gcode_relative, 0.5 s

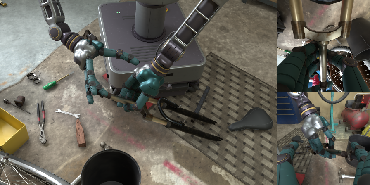R 467 -253 424, 69 69 -22, 70 -71 -2, 202, tips 0 -114 232, 37 164 206, 0 118 233, -37 169 202. L 543 -222 299, 8 -51 -86, 99 -3 11, 0, tips 0 12 231, 37 -5 234, 0 -11 235, -37 -3 233. Camera 1372 -420 1402, -62 18 -76, 20 98 7

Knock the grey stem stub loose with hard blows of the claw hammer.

T1 G91 G1 X2.1 Y0.7 Z9.6 A5.9 B-0.9 C-1.1 S174.3
T1 M100 (thumb) 0.0 10.5 0.3
T1 M100 (middle) 0.0 -24.4 6.7
T1 M100 (ring) 0.0 3.2 -2.4
T2 G91 G1 X0.0 Y0.0 Z0.0 A0.0 B0.0 C0.0 S0.2
